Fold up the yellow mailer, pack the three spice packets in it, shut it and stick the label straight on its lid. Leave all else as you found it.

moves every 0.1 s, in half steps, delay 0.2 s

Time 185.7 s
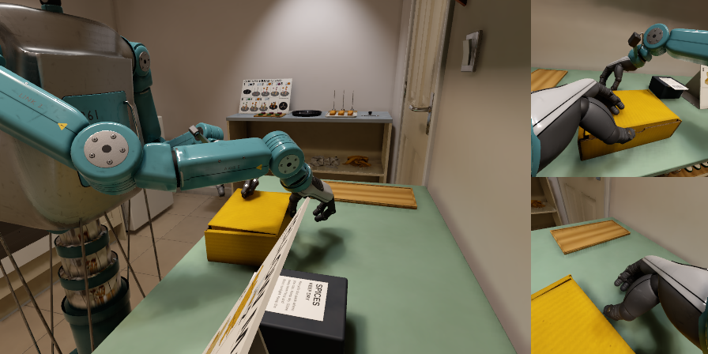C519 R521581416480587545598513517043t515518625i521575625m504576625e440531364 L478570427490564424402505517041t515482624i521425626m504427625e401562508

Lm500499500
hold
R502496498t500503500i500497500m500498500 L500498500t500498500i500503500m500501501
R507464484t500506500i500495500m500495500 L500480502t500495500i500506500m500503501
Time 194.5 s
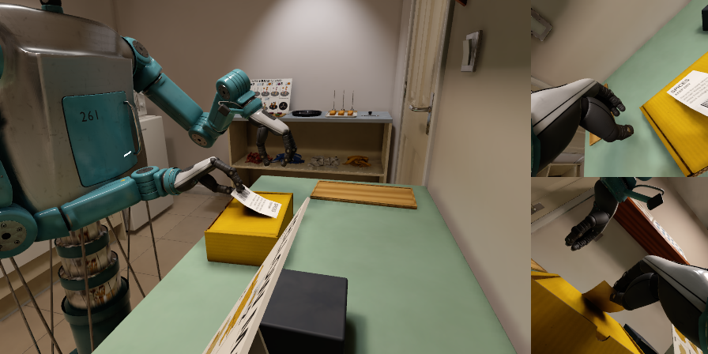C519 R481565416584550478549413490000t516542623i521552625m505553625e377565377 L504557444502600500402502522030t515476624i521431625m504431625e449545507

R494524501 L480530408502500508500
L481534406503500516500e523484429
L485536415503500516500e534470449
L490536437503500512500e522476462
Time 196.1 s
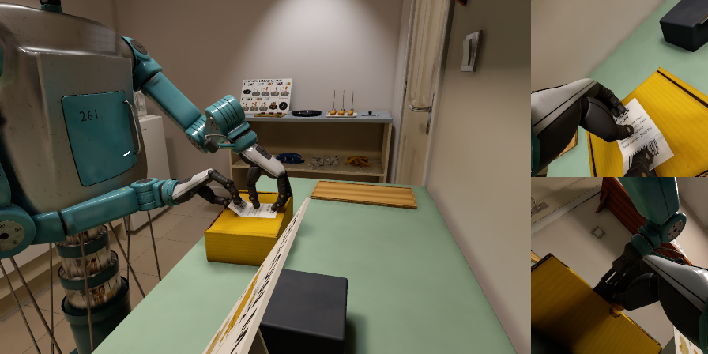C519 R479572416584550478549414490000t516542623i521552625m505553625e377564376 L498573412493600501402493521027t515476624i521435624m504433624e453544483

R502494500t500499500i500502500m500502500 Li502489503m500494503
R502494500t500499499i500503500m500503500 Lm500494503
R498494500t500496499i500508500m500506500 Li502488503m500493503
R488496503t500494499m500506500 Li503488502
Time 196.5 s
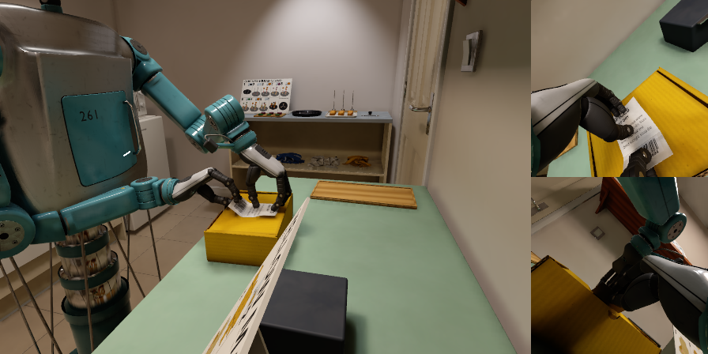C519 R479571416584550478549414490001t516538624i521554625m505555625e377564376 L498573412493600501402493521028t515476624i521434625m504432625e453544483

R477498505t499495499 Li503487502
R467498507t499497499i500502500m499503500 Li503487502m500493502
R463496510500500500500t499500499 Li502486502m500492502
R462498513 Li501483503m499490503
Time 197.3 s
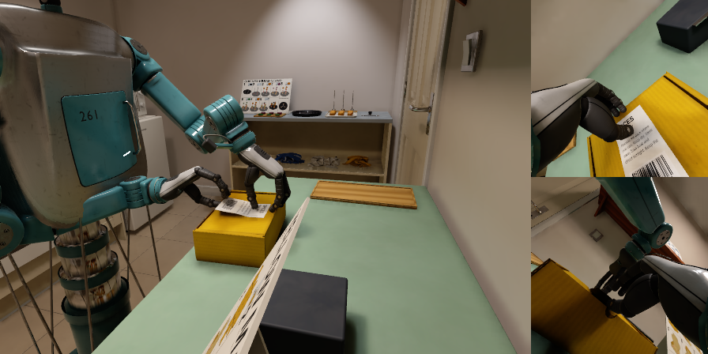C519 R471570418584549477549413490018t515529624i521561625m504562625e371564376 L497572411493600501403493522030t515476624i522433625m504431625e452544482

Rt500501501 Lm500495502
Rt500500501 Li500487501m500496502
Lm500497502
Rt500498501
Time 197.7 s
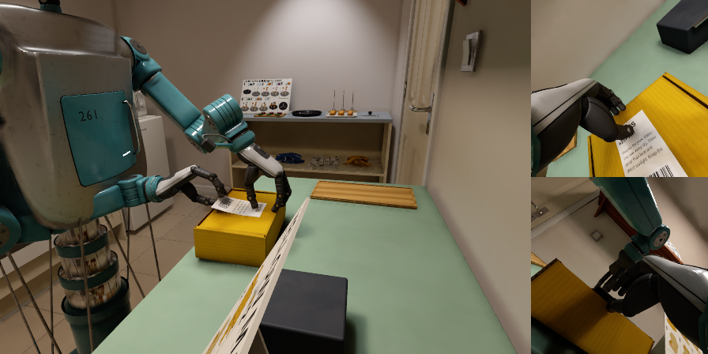C519 R469570419584550477549413490015t515532623i521561625m504562625e370564376 L497572411494600500403494522033t515476624i522429626m504427626e452544482

Rt500497501 Lm501498502
Li499488501m501499502
Rt500497501
hold
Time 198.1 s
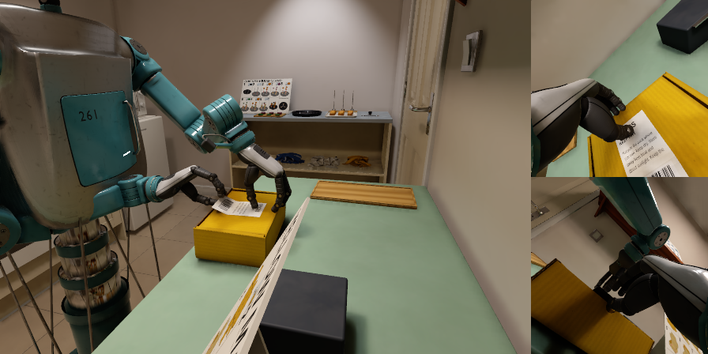C519 R469570419584550477549413490015t515532624i521561625m504562625e370564376 L497572411494600500403494522032t515476624i522430626m504428626e452544483

L500514508i499488501m500499502
L500494508
Rt501500500 L497486523503500503500i500495501m500499502
Rt500502500 L489484543499502496500i500508499m500499501
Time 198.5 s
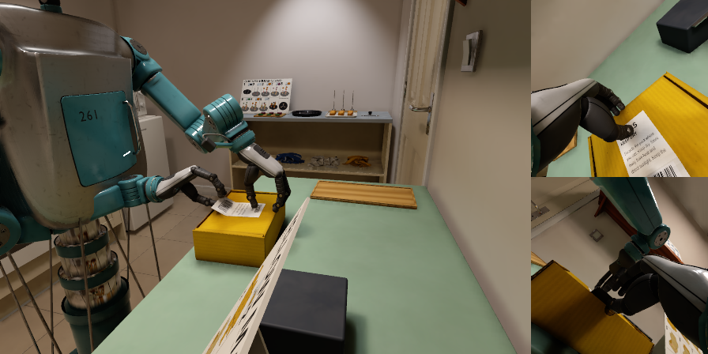C519 R470570419584550477549414490017t515530625i521561625m504562625e370564376 L497572412492600501403492522035t515476624i521422626m505430626e453544483

L483490561498502492500i500511499m500502498
L484496565498502492500i500508499
L486504556498502492500
L488510546498502492500
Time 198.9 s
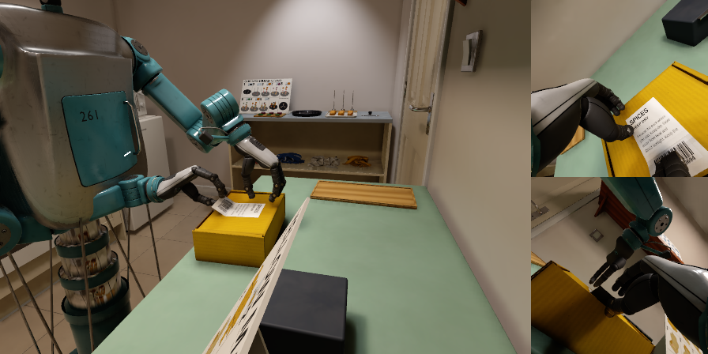C519 R470570419584550477549413490016t515531625i521561625m504562625e370564376 L495569422496600501403496523032t515476624i521428626m504430626e451546490

L490520529499502494500
L496528511499500494500e487506525
L498524502
L500512500
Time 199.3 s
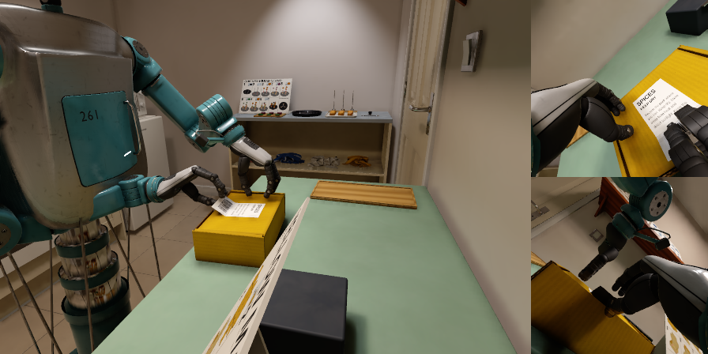C519 R470570419584550477549413490015t515532625i521561625m504562625e370564376 L493572430501600499403501525031t515476624i521430626m504430625e447548501

hold
Lt500499500
Rt500503499i500499500m500499500
R502502500t500507499i500495500m500495500
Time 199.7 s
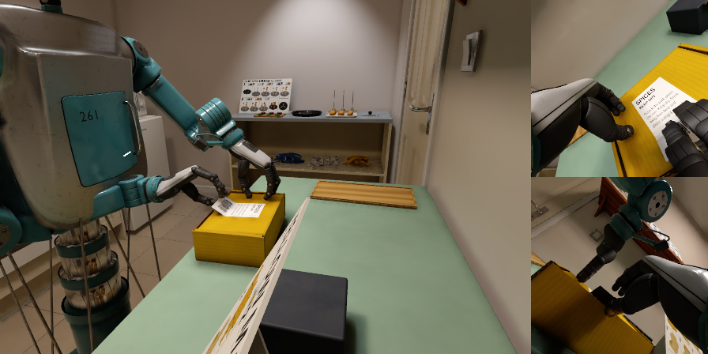C519 R470570419584550477549413490015t515532625i521561625m504562625e370564376 L493573430503600499403503524031t515476624i521431625m504431625e446548503

R503504497 L500514500i501499500
R503506497t500504500i500495500m500495500
R503506497t500503500i500495500m500495500 L500516500
R503506497t500503500i500495500m500495500 L500518500
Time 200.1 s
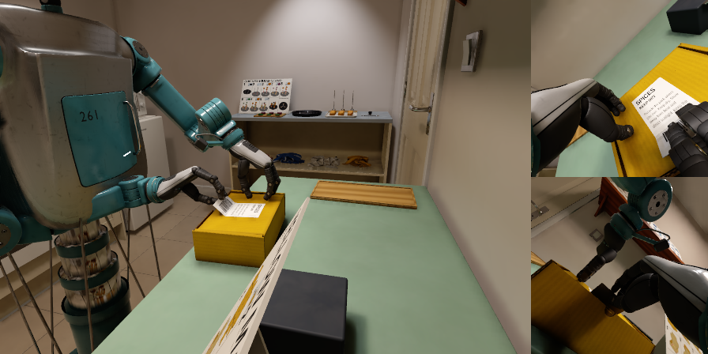C519 R470570418584550477549413490005t515538624i521557625m504558625e370564376 L493573430503600499403503524031t515476624i521431625m504431625e446548503

R503506497t500504500i500495500m500495500 Lm499500500
Ri500498499m500499499 Lt500498500
Rt500505498i499495497m500498498
Rt501511495i499492496m501496497
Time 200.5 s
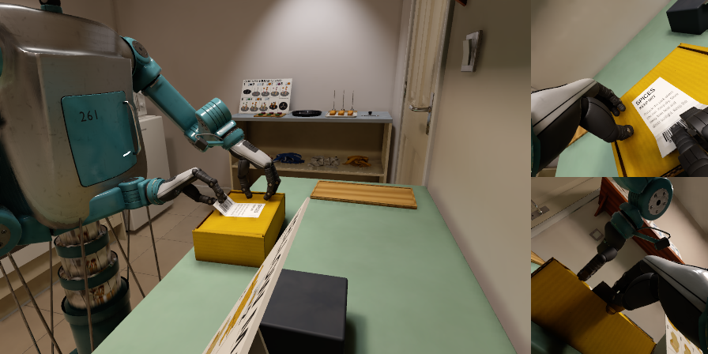C519 R470571418584550478549413490000t515540625i522553626m504553626e370564375 L493573430503600499403503524031t515476624i521431625m504431625e446548503

Rt502514494i499489496m501494497
Ri499490496 Li500499501m501500501
Rt501513495m500495498
R504502499
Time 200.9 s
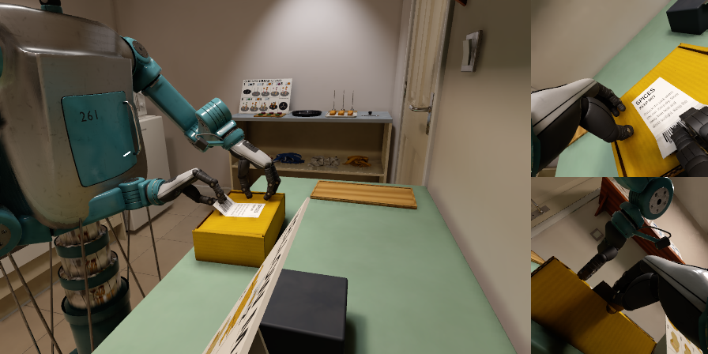C519 R470571418584550477549413490000t515541624i522552625m505553625e370564375 L493573430503600499403503524031t515476624i521431625m503431625e446548503

Lt500497500
R504500499 L498520500i500498500m500499500
R504496499
R504492499 Lm500499500
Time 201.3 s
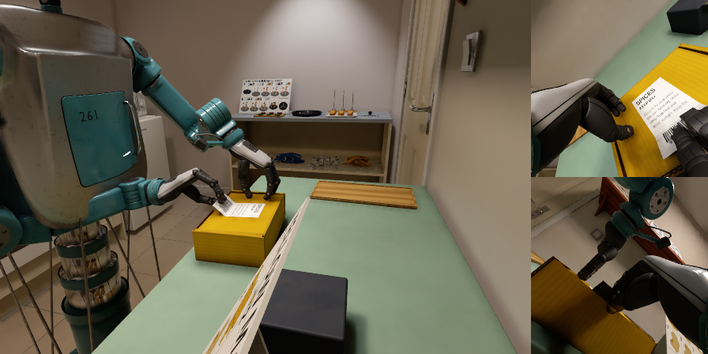C519 R470571418584550477549413490000t515541624i521552625m504552625e370564375 L493573430503600499403503524030t515476624i521432626m504431625e446548503

R504490499 Li500498500
R504490499 Lt501497500
R504490499
R506490499 L500520500502500500500
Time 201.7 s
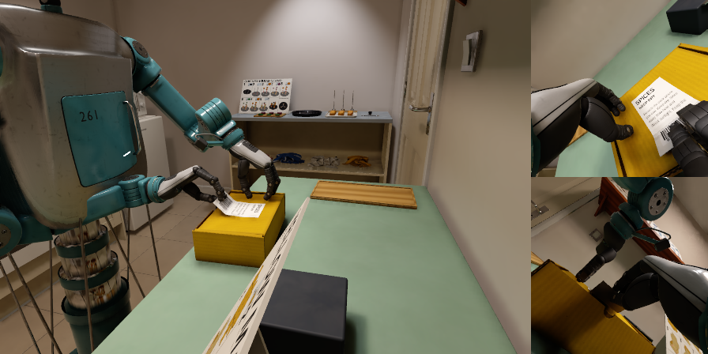C519 R471570418584550477549413490000t515541624i521552625m504552625e370564375 L493573430503600499403503524030t515476624i521431625m504431625e446548503

R508490498 Li499499501
R508490498e511500493
R506494499e512500491 Li500499501
L500520502
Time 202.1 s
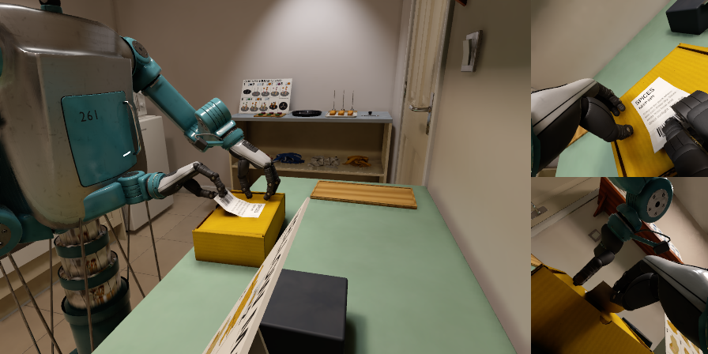C519 R471567418584550477549413490000t515541624i521552625m504552625e370564376 L493573429503600499403503524030t514476624i521431625m504430625e446548503

hold
Lt502497500
hold
hold
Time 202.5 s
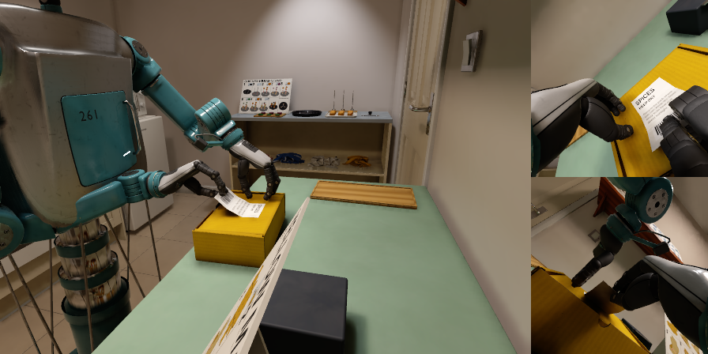C519 R472567418584550477549413490000t515541624i521552625m504552625e372564375 L493573429503600499403503524030t515476625i521431626m504430625e446548503

hold
R506502499 Li500498500
hold
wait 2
Re509502494
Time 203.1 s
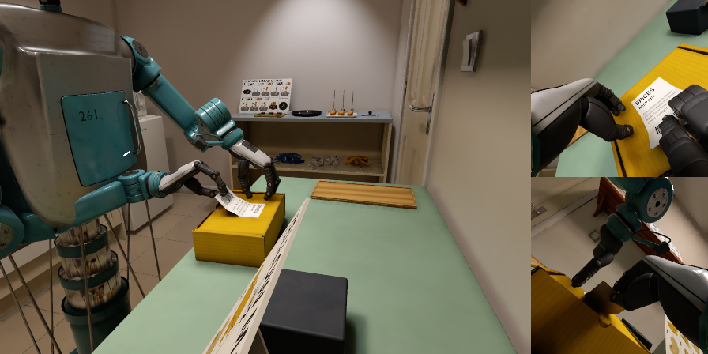C519 R472567418584550477549413490000t515541624i521552625m504552625e372564375 L493573429503600499403503524030t515475625i521430626m504430625e446548503

Re532502477 Lt502498500
Re553502462 Lm500501500
Re565498459 Li501499500
R504502499e567494460 Lt503498499
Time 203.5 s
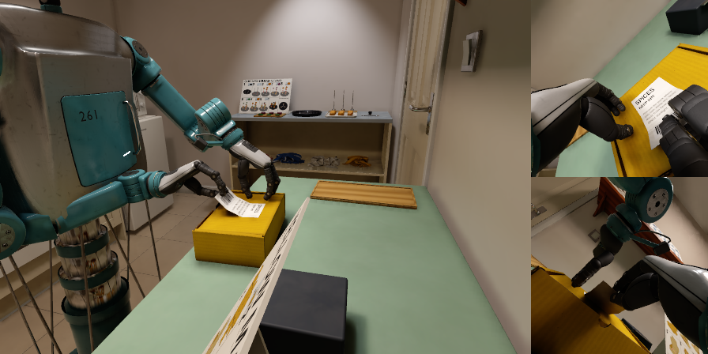C519 R472567418584550477549413490000t515541624i521552625m504553625e375565373 L493573429503600499403503524030t515475625i521430625m504430625e446548503

Re570490466
Re565488471 Li500499500
R506498499e545490482
R508494498e525494492 Lt501499500
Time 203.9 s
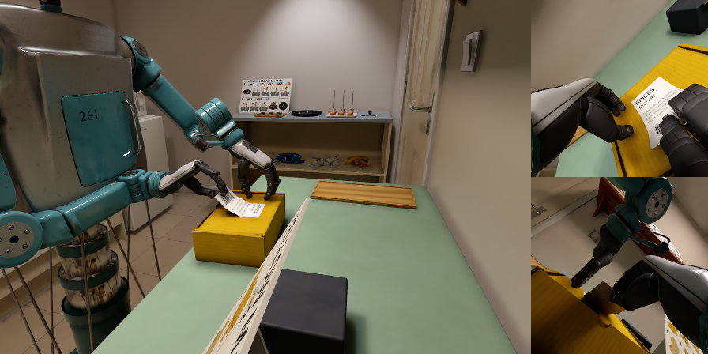C519 R472566418584550477549413490000t515541624i521552625m504553625e388564364 L493573430503600499403503524030t515476624i522431625m504431625e446548503

R508492498e514496497 Lt501496500i500502500m500501500
R508492498e512496497 Lt501492499i499505499m500502499
R508490498e510496498 Lt501489498i499506499m500503499
R506490499e508498498 Lt501490498
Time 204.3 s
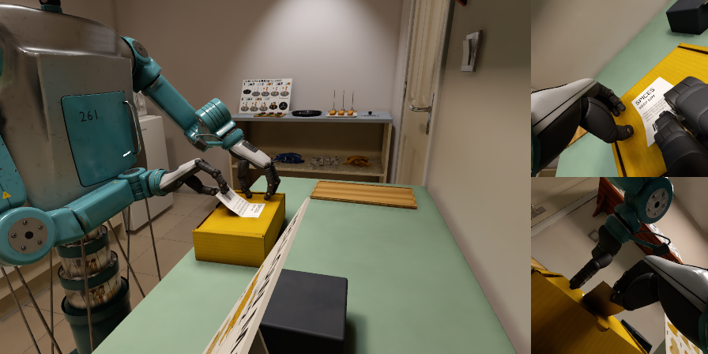C519 R473565418584550477549413490000t515541624i521552625m504552625e395562362 L493573430503600499403504524030t515476624i521431625m504432625e446548503

R504488499 Lt501492499i500502500
R504488499 Lt501494499i501500500m500499500
R504486499 Lt501496500i500499501m500498501
R506490499 Lt501497500i500498501
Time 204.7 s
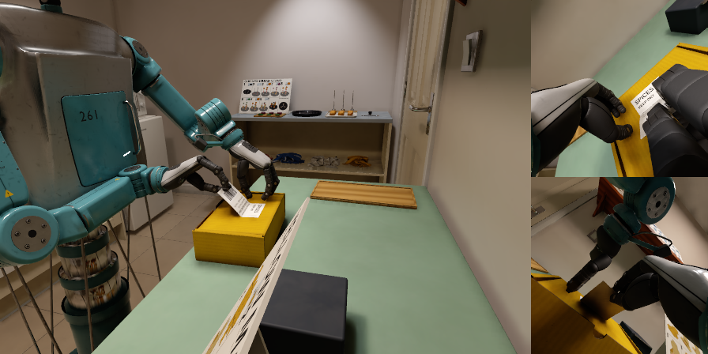C519 R474563417583550477549414490000t515541624i521552625m504552625e396561361 L493573429502600499403503525025t515475624i521436624m504434624e446548503

R508490498 Lt501498501i500497501
R508490498 Lt501498500m500498500
R506490499 Lt501499500
R506492499 Li500497500
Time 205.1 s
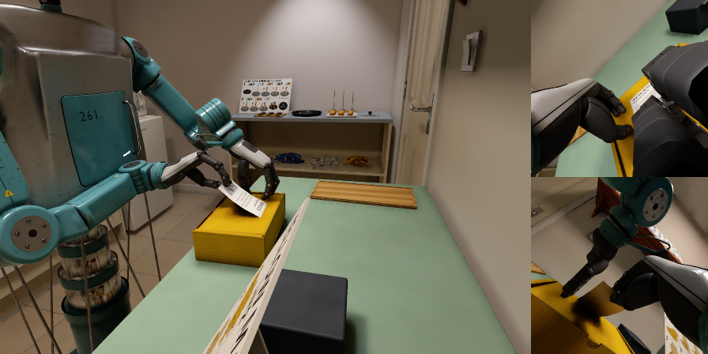C519 R474560417584550477549413490000t515542623i521552625m504552625e397561361 L493573429503600499403503524026t514475624i521436625m504433625e446548503

R508490498
R508488500 Li500496501m500499501
R508488500 Li500497501m500500501
R508488500 Lt501496500i500498501
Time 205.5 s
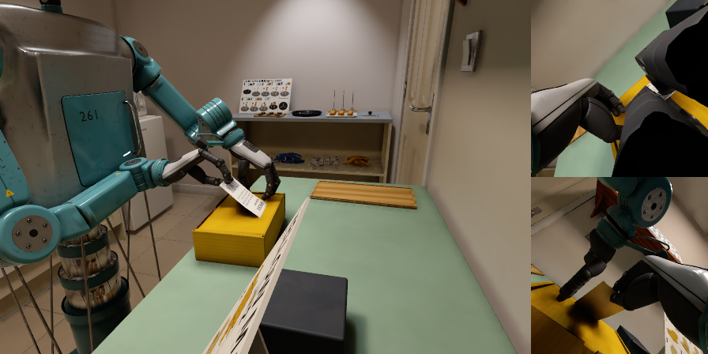C519 R475559417584550477549413490000t515542623i521552625m504552625e398561361 L493573429501600498403502525027t514475624i521435624m504432624e446548503

R510486500 Lt500498500
R498502500 L500500500500500500500t500502500i500496501m500498501
Rt502514495i499492497m500497499 Li500495501m500497501
R496506501501500504500
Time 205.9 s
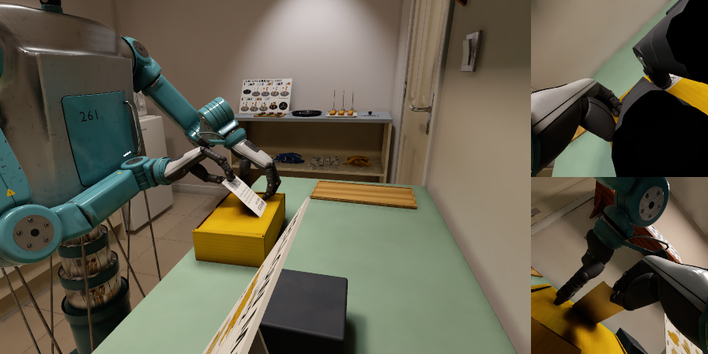C519 R477557416584549478548413490000t515542623i521552625m504552625e399561360 L493573429500600497403500524024t515473624i521435625m504433624e447548503

hold
R500502500
hold
L501496504i501499500
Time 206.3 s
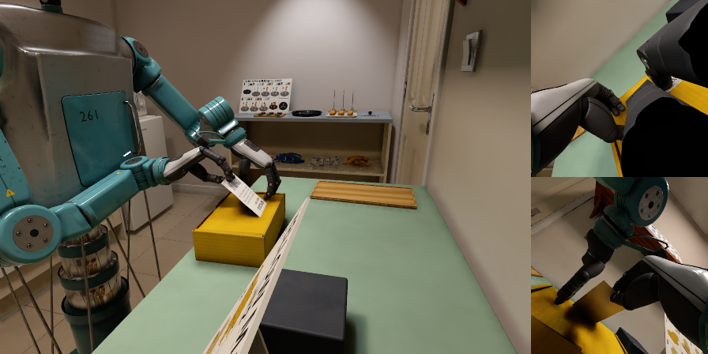C519 R476558416584549478548413490000t515542624i521552625m504553625e398561361 L493573429500600497403501525030t515476624i521431625m504431625e446548503

R500500502 L505484511m500499501
L506472519
R502498500 L507466523502500498500
R505494497 L512464528i499501500m500501499
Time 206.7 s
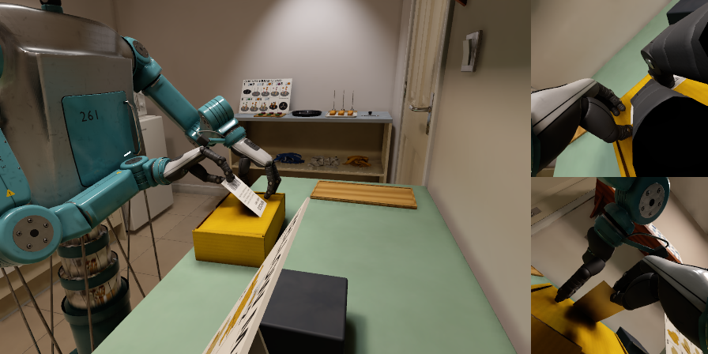C519 R476558417584550478549413490000t515542624i521552625m504553625e398561361 L493572430500600497403501525031t515476624i522430625m504430625e447548504

R511488495 L518462533502500498500
R518486496 L521462538503500497500
R518484496 L521460540
R514488497 L517468531502500498500
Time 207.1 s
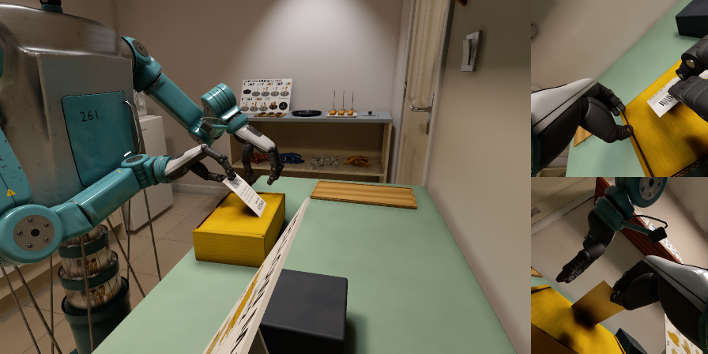C519 R477556416584550478549413490000t515542624i521552625m504553625e399561361 L496564436502600498403502524030t515476624i521431625m504431625e449545508

L507486515502500500500
R502498500 L501498504
hold
hold
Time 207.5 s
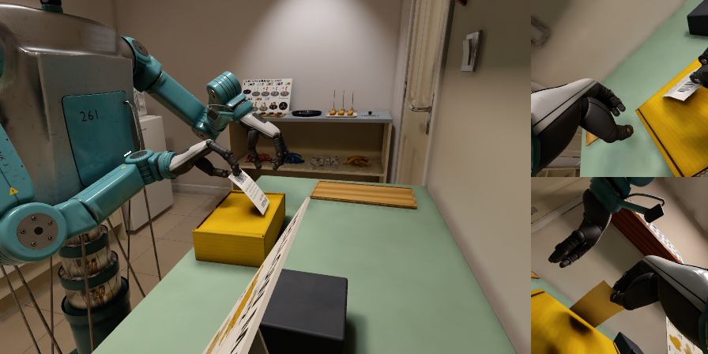C519 R480554416584550478549413490000t515542624i521552625m504553625e400560361 L499558443503600499403503525030t515476624i521431625m504431625e451542511

hold
hold
R498500500
R496500501
hold
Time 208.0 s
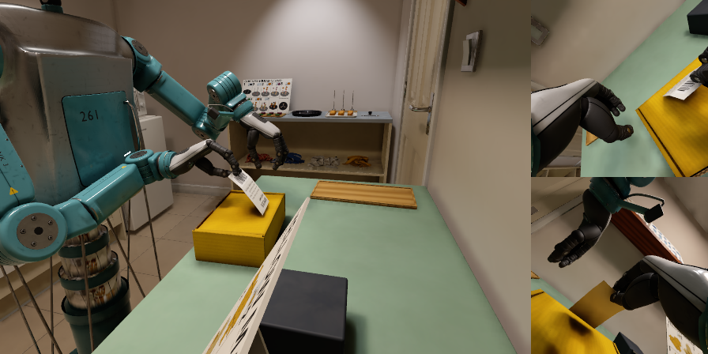C519 R480554416584550478549413490000t515542624i521552625m504553625e400560361 L499558443503600500403503525030t515476624i521431625m504431625e451542511

hold
hold
R500518502498506500500t502513495m500495498
R499534504498512500500
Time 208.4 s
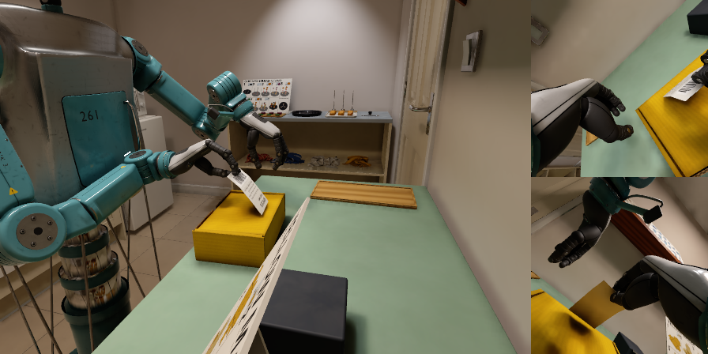C519 R480554416584550478549413490000t515542624i521552625m504553625e400560361 L499558443503600500403503525030t515476624i521431625m504431625e451542511

R491542506
R485542505 L499502496500502500500
R480542504e490504502 L495506479500514500500
R482542504e492502502 L491512461500528500500
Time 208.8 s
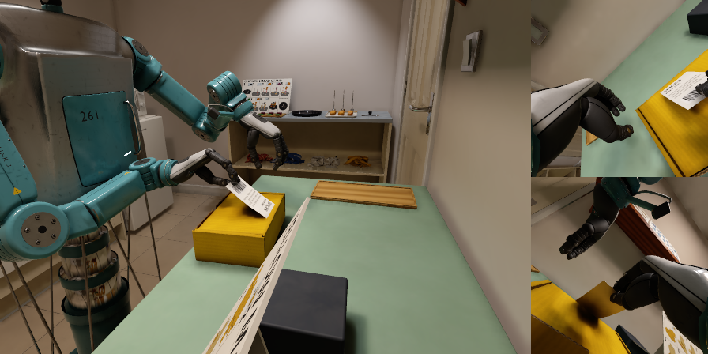C519 R479561416582550473548413488000t515542624i521553625m504553625e399561364 L499558443503600500403503525030t515476624i521431625m504431625e451542511

R486544503 L489514451500536500500
R488540503 L488516447500536500500
R494524501 L485526432504532507500
R498510500 L482534418509530512500
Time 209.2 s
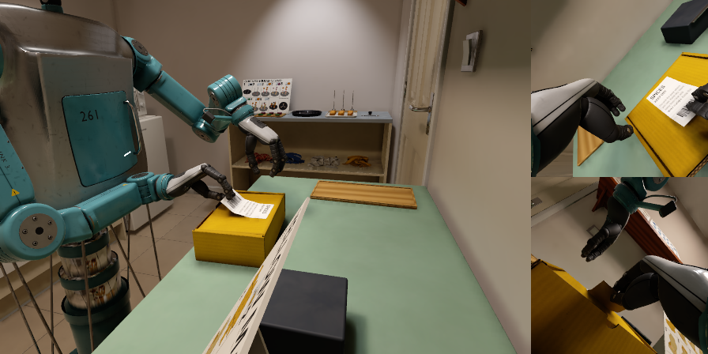C519 R475570417583550473548413488000t515542624i521553625m504553625e396562365 L497560434503600499410503544030t515476624i521431625m504431625e451542509

L483536422509524512500
L487534439507518511500
L492534465504510507500e505500474
L495534485
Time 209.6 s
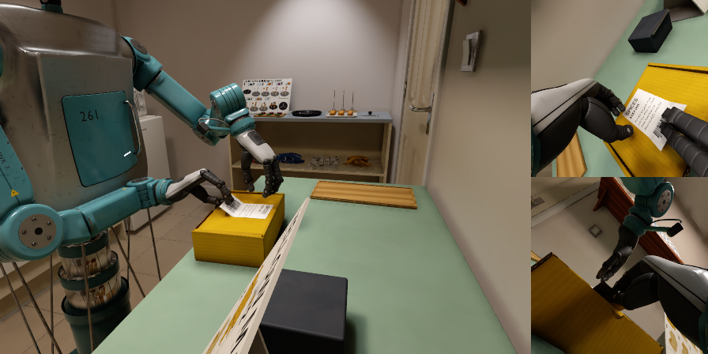C519 R475572417583550473548413488000t515542624i521552625m504553625e395562365 L493567419495600505421493561030t515476624i521431625m504431625e455542498

L497532495
L497530495
L495526497i501498501
L494524501i501495501m500498501
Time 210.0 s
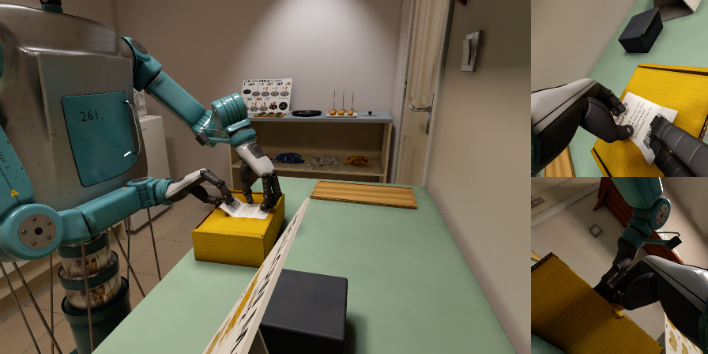C519 R475572417582550473548413488000t515542624i521552625m504553625e395562365 L493573415494600506423492563028t515476624i520434624m504431625e455542494

L492524502503502503500i502493502m500497502
Li502492502
Rt501510496i500493497m500497498 Li502491503m500496503
R502496500t500503499i500498499m500499499 Li502490503m500495503
